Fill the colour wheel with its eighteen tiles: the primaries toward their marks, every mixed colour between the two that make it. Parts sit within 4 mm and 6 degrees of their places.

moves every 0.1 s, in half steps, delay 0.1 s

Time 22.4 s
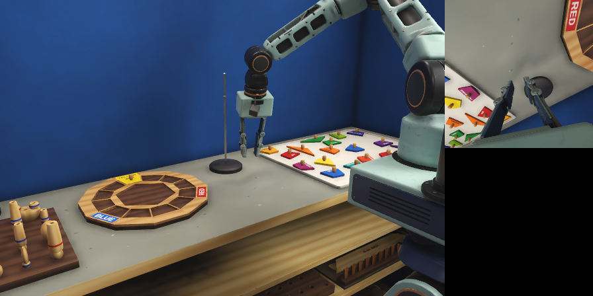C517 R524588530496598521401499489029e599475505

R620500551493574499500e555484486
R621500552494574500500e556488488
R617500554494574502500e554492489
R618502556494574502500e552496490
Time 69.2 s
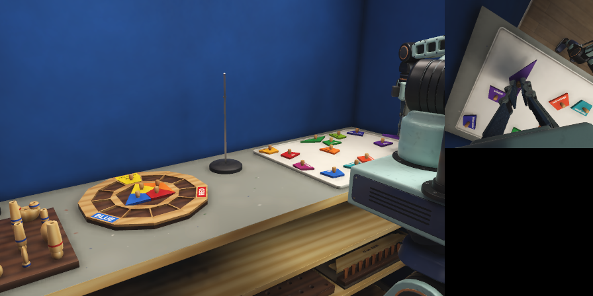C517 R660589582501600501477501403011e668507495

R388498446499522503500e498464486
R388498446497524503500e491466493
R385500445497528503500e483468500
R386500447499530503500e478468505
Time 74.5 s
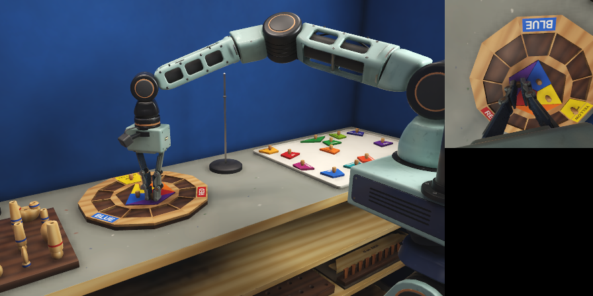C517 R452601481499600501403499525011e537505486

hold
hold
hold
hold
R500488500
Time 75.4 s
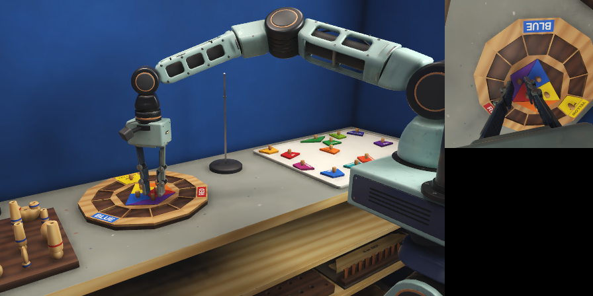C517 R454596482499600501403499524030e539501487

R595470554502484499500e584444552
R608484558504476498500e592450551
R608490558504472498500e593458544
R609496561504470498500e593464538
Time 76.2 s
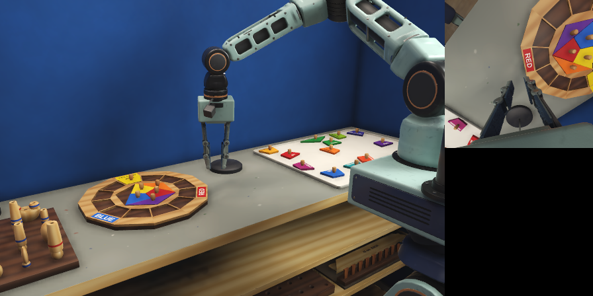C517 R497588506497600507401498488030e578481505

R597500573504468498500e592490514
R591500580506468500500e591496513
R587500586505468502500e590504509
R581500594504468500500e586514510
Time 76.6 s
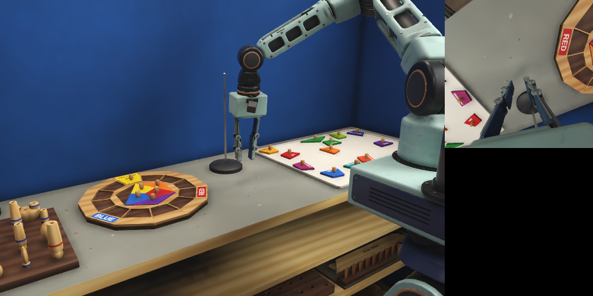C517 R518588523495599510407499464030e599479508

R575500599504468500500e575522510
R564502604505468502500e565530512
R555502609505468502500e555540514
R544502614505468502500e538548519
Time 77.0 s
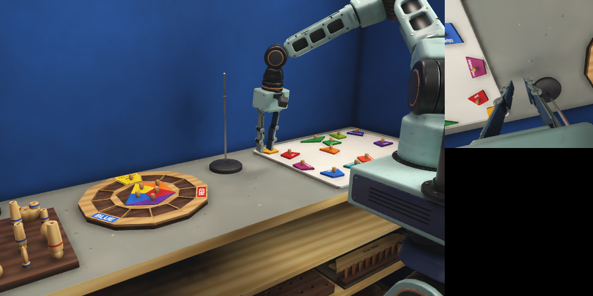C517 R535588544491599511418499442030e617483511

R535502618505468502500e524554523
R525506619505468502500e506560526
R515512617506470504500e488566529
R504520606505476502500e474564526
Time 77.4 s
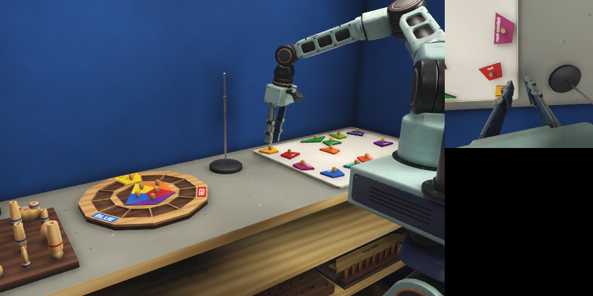C517 R543588570486598511435499424030e623496516

R498524585505480502500
R495526552503486501500
R497522525503492501500
R497512508
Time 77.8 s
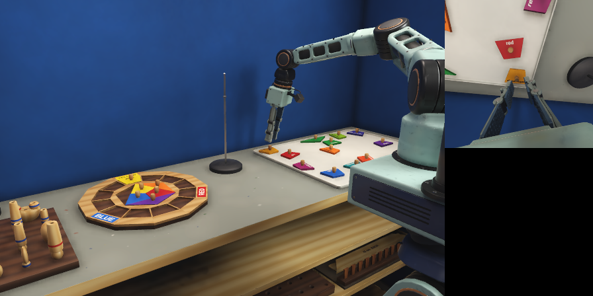C517 R544592588483598510446499416030e617509520

R498504501
hold
hold
R498516501
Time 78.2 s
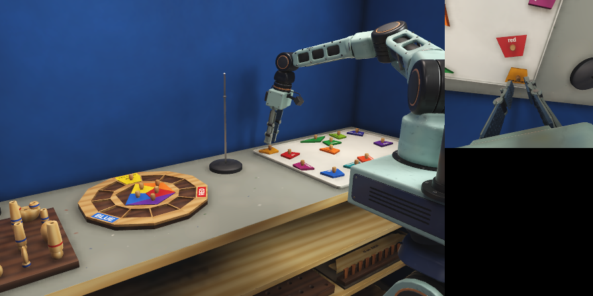C517 R544595590482598510448500414030e616510521

R497530503
R499534503
R500524500
R497512499
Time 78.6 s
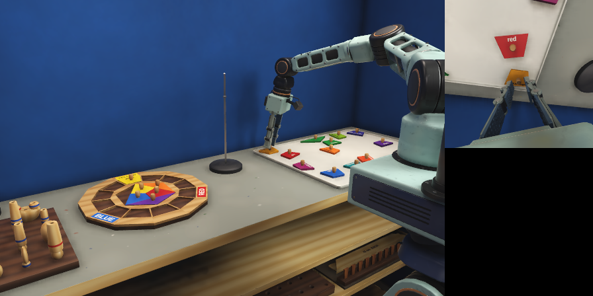C517 R543600590482598510448500414030e616512521

hold
R500502500
R502500499500500500471
hold
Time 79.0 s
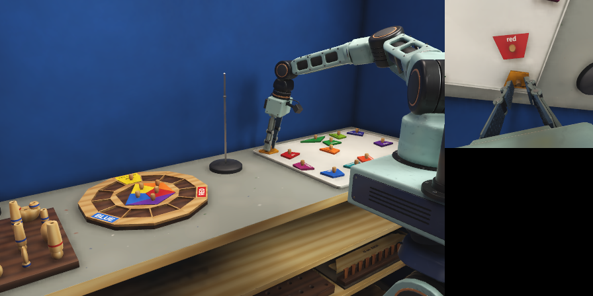C517 R543602590482598510448500414030e615513522

hold
hold
hold
hold
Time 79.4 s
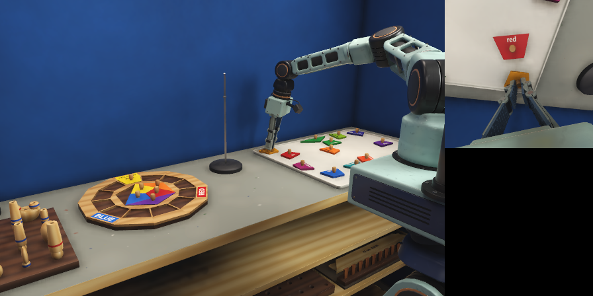C517 R543602590482598510448500414012e615513521

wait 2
R500486500
R498470496
R498450475e520468490
R497440450500504500500e534450482
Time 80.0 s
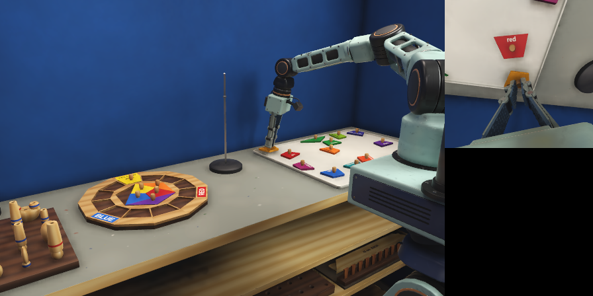C517 R543599589482598510448500414012e616511521

R493448414500508500500e540434475
R485466388500510500500e535428470
R476484376498512501500e521434472
R468492375496514500500e503442475
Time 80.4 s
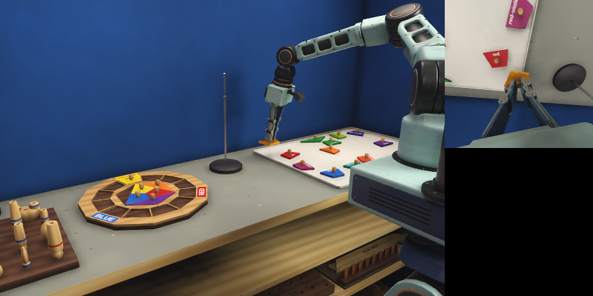C517 R542589575483598513445501417012e624497516

R457498377497514499500e481448480
R444500383498516501500e461454484
R430502390498516501500e440464490
R419500401497516499500e424474494
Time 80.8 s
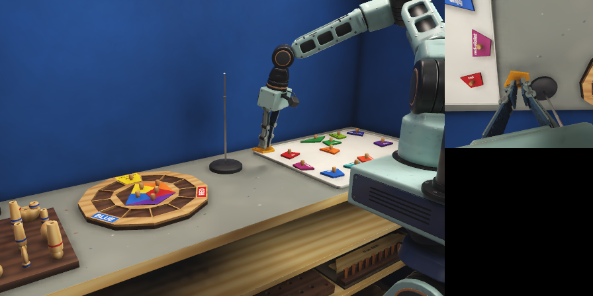C517 R532587545484598515435501424012e620484511

R404500414498516501500e408486496
R393500427498516501500e398498498
R385500445498516501500e392512499
R379500458500516500500e388522496
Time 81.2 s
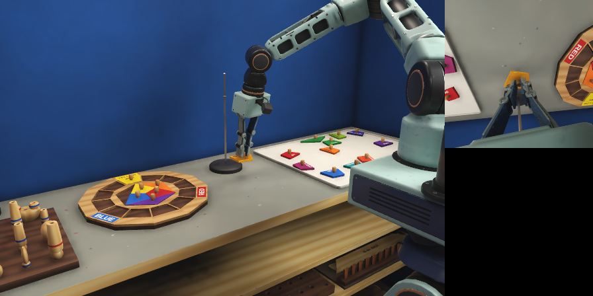C517 R512587526486598516426500433012e600481510

R375502469501516502500e386532490
R371500481501516502500e385538482
R372500494501516502500e387548477
R371502501501514502500e388556470
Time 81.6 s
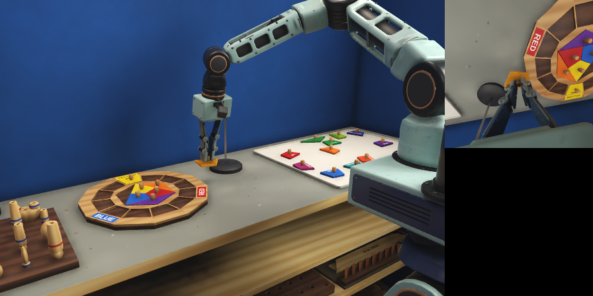C517 R484587518488598516418500443012e574488507

R374508508503514503500e388562459
R380512512503512503500e393570449
R398520514503508503500
R420530515503506503500
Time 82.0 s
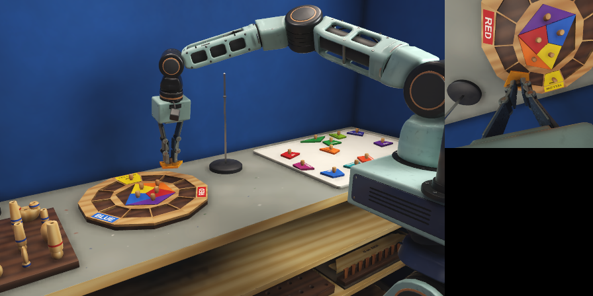C517 R456589519490598517412500452012e549503498

R451530511
R473526509
R490520508501500502500
R497516503
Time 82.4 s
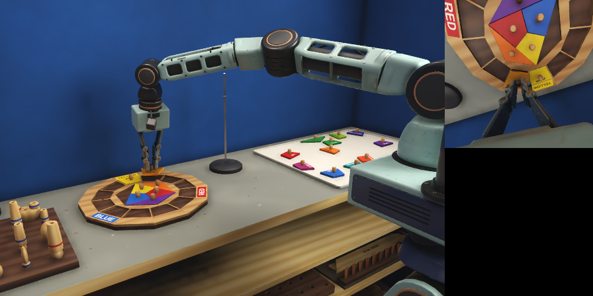C517 R444595521490598519411500454012e536515489

R499508503
hold
hold
hold
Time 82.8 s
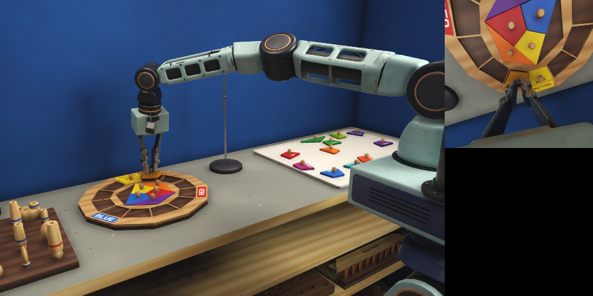C517 R444597521490598519411499454012e535516488

R501504502
R501510502
R501514502
R500512500
R500510500
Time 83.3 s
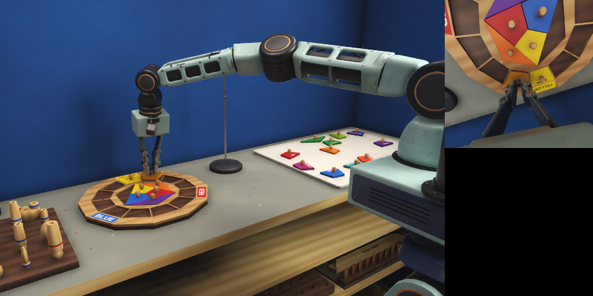C517 R444599522490598518411499454012e535517488

R500508500
R500506500
hold
hold
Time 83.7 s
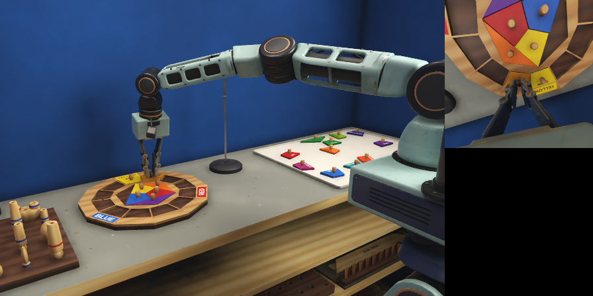C517 R444600522490598518411499454012e535518488

R500500500500500500517
hold
hold
hold
hold
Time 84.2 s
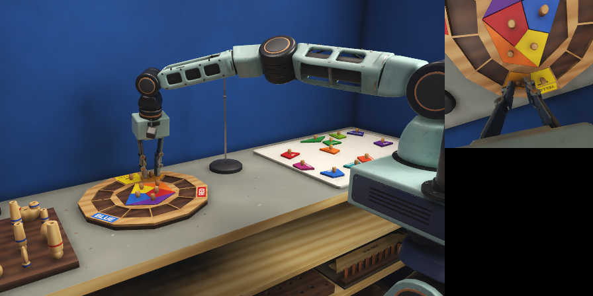C517 R444600521490598519411499454029e535518488

hold
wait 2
R500488500
R504474498
R524458495500498500500
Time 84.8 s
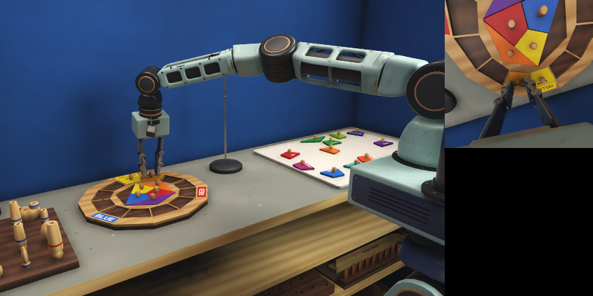C517 R444598521490598519411499454029e535517488

R549450489500494500500e559436549
R581458487498490501500
R605472483497486499500
R619484484497482497500
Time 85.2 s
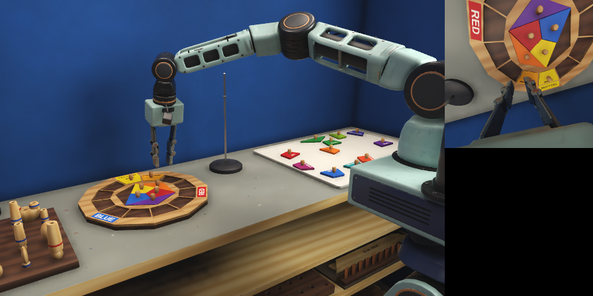C517 R457590519488598518414499450029e548504498

R623492489494478496500e611444545
R624498497494472496500e612460541
R623500506494470496500e613468534
R624500512493470494500e612476526
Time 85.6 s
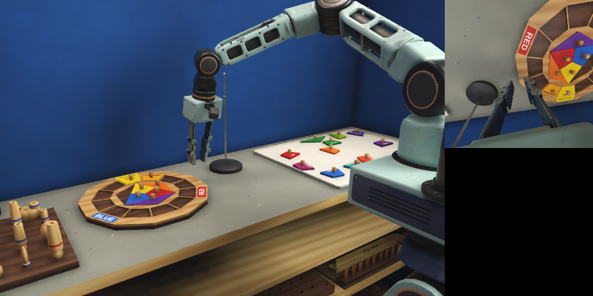C517 R484588517487598514424499435029e572490508

R620500520495468493500e610484520
R620500529496468495500e609490514
R618500536496468495500e610496509
R616500546496470495500e606504505
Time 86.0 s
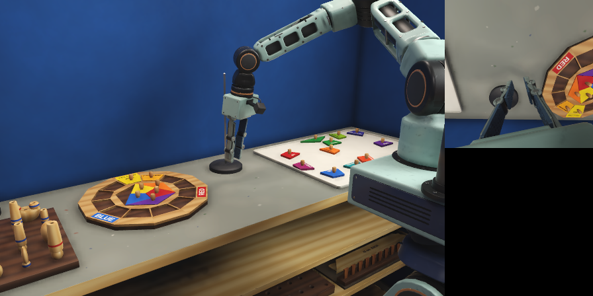C517 R511588523487599509442499419029e597485512

R614500551495470493500e600510501
R611502554498468494500e592516497
R607502560498468494500e586518493
R604500566498470494500e576520491
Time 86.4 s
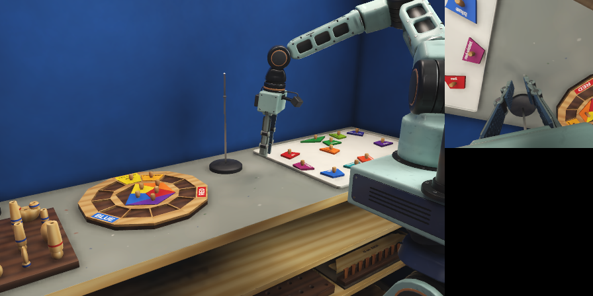C517 R536588534489599504463499407029e620487512

R600500570500470494500e565522491
R598502572500470494500e557524492
R597502575500470494500e549526493
R595500580500468496500e541526494
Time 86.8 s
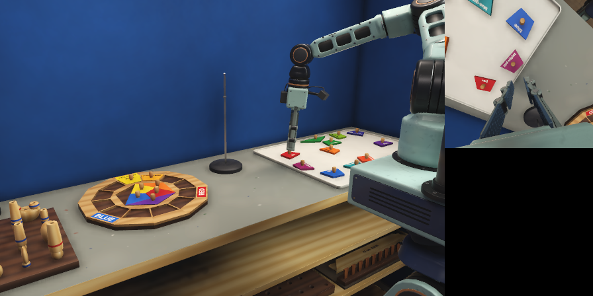C517 R558588550493600500485499401029e636492510

R591500582502468495500e532528498
R592500583502470495500e522528502
R590502584502470495500e511528506
R588506585502470495500e506530509
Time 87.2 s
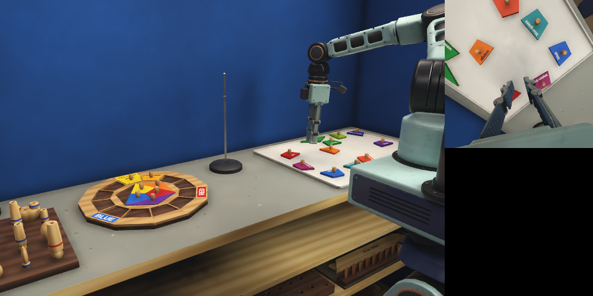C517 R576588565495600499505499400029e644499510

R586510584502474495500e498532512
R576518575502478495500e493534514
R562526561505482496500e493532514
R537528539503488497500
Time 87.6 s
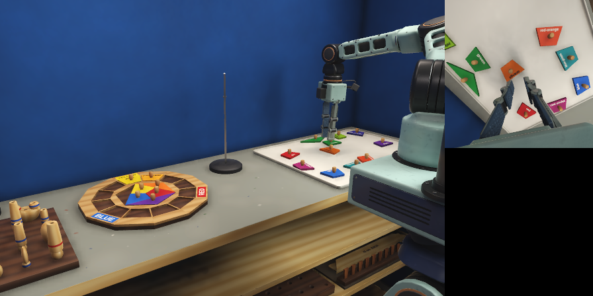C517 R597591585499600499526499404029e644506512

R516524519503492497500
R506514509
R501506502
hold
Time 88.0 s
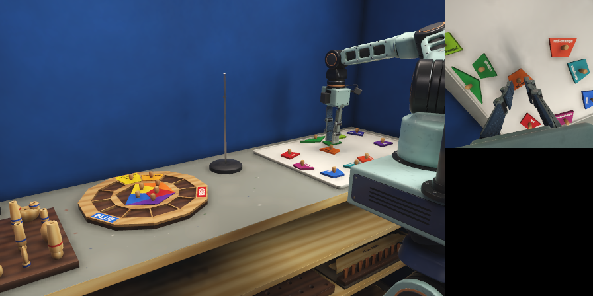C517 R601595589500600500531500405029e643510514

hold
R498516501
R498532501
R498534501
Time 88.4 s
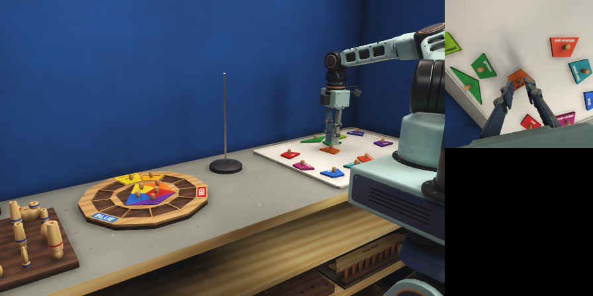C517 R600597589500600500531500405029e643511514

R500526500
R499514498
hold
hold
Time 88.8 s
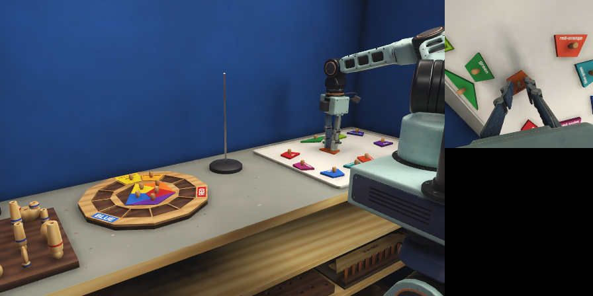C517 R600603589500600500531500405029e642513514

R501500502500500500471
hold
hold
hold
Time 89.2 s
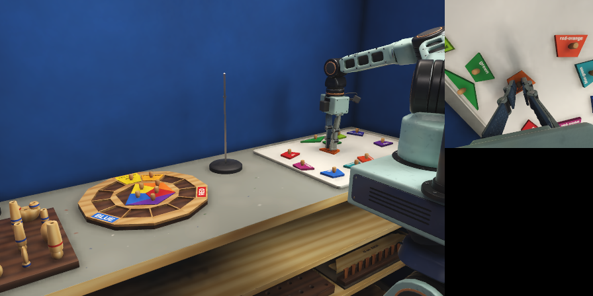C517 R600602589500600500531500405012e642514514

hold
hold
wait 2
R500486500
R497470497e503490497
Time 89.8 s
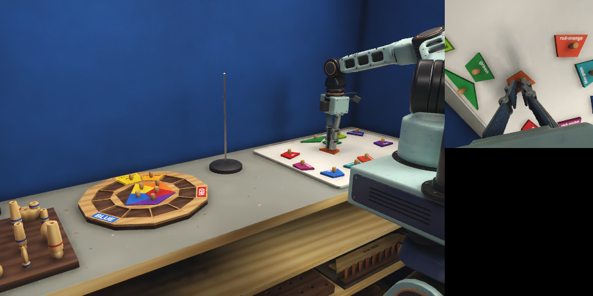C517 R600602589500600500531500405011e642514514

R481452484500506500500
R461442468500512500500
R437448446500522500500
R418466425498534501500e494454490
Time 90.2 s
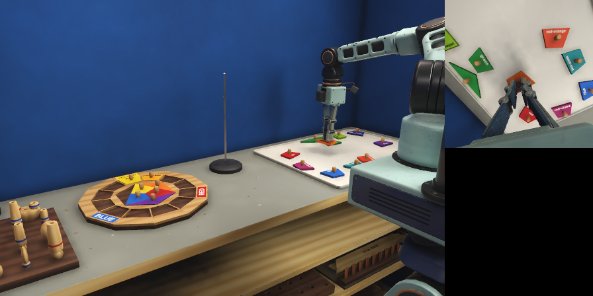C517 R594591584500600501525501403011e643507513

R409482414498546501500e489462494
R408492412498556501500e481462495
R409496410496562502500e471462497
R411498409496566502500e462460498
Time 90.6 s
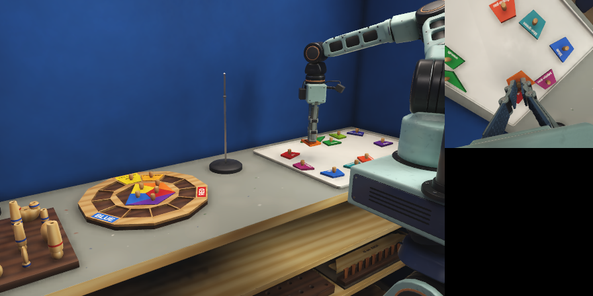C517 R574588565501600501488501401011e640497510

R410500407498568501500e456460498
R409500410498566501500e446462500
R408500412498566501500e440466501
R407500415498566501500e434468501
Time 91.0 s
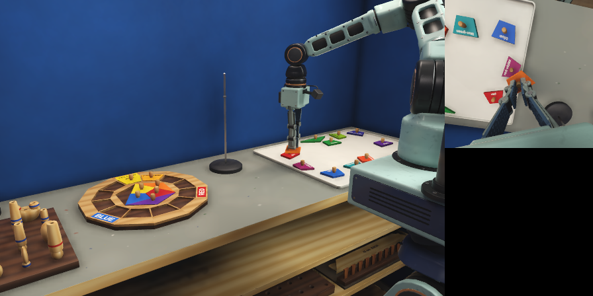C517 R554588545500600500442500419011e630488510

R403500416498568501500e422472499
R400500420498568501500e415474498
R394500426498566501500e408480496
R392500436500566500500e403488494
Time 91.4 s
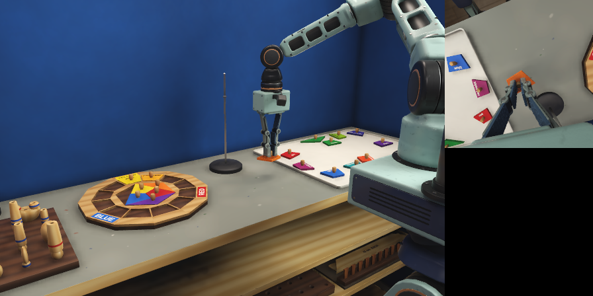C517 R536588529500600500412500452011e613481510

R387500445501568502500e397496490
R382498453501566502500e395502486
R380498465501566502500e394514485
R375502475501566502500e391524482
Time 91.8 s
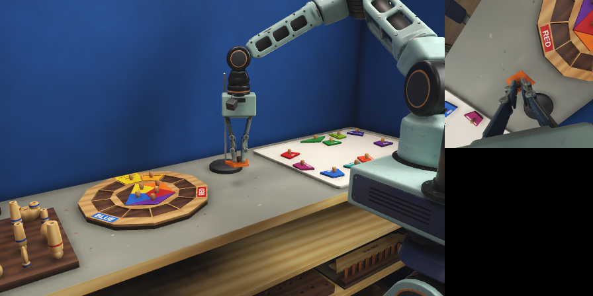C517 R507588515500600500400500506011e590480508

R373502489501566502500e391534477
R375502501501562502500e394544474
R378506513501554502500e395556469
R385514521503544501500e400568465
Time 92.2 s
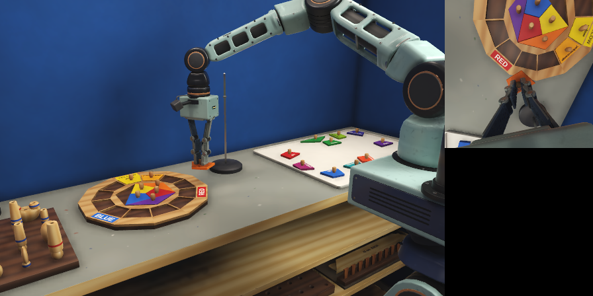C517 R480588513500600499415500552011e565488503

R402524525503532501500e415574466
R425530524503520503500e432570471
R454530519503512503500e457552479
R477526512503506501500
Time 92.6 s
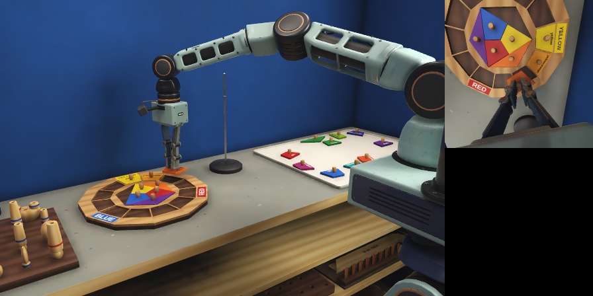C517 R460593517499600500428500570011e545505495

R492520507
R498514505
R499508503
hold
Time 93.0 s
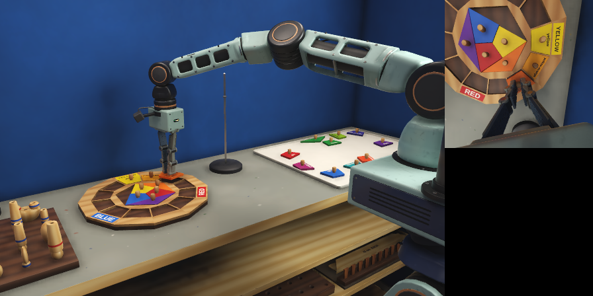C517 R458597518499600501429499571011e541510493

hold
hold
R502504499
R502508499
R500512500
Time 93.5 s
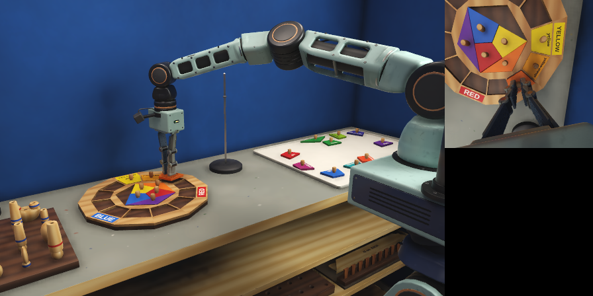C517 R458598518499600501429499571011e541510493

R500512500
R500510500
R500508500
hold
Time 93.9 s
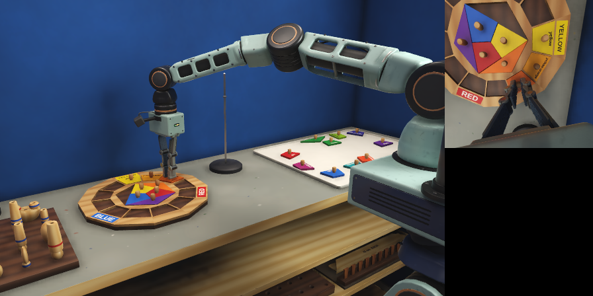C517 R458601518499600501429499571011e541511493

hold
hold
R500500500500500500517
hold
